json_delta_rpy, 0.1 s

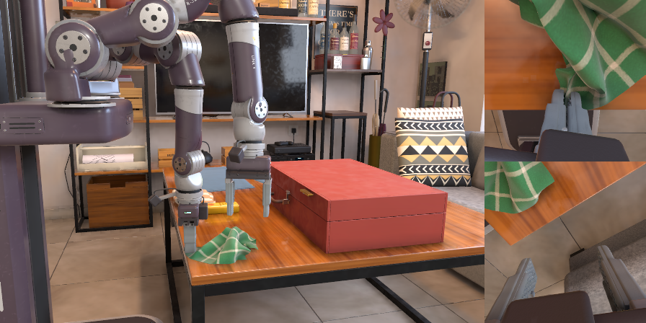R 401 -219 149, -3 -8 -100, 93 -36 0, 70. L 285 -71 13, 0 0 -100, -19 -98 0, 6. Base. Camera 184 -1076 423, 23 96 -18, 97 -23 0

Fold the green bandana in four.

{"left": {"grip": 0.01}}
